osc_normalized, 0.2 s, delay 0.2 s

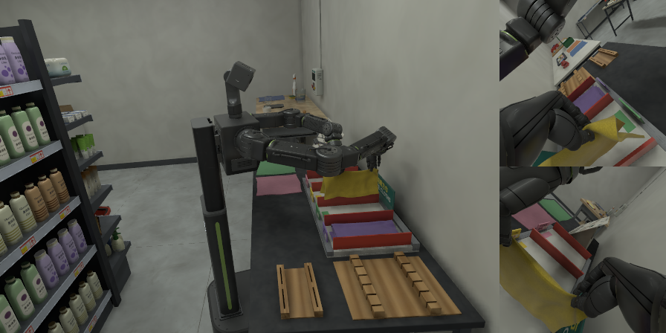R 599 -231 210, 1 3 -100, 24 97 4, 1, tips 13 26 104, 17 39 104, 3 39 105, -10 38 102, -24 40 92. L 436 -206 203, 0 0 -100, 24 97 0, 0, tips 13 -26 104, 18 -40 105, 4 -38 105, -10 -38 102, -24 -40 92. Base. Camera -174 -1388 782, 18 91 -37, 97 -23 -10

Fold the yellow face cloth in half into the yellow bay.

[0.000, 0.000, 0.000, 0.000, 0.000, 0.000, 1.00, 0.000, 0.000, 0.000, 0.000, 0.000, 0.000, 0.000, 0.000, 0.000, 0.000, 0.000, 0.000, 0.000, 0.000, 0.000, 0.000, 0.000, 0.000, 0.000, 0.000, 0.000, 1.00, 0.000, 0.000, 0.000, 0.000, 0.000, 0.000, 0.000, 0.000, 0.000, 0.000, 0.000, 0.000, 0.000, 0.000, 0.000, 0.000, 0.000, 0.000]
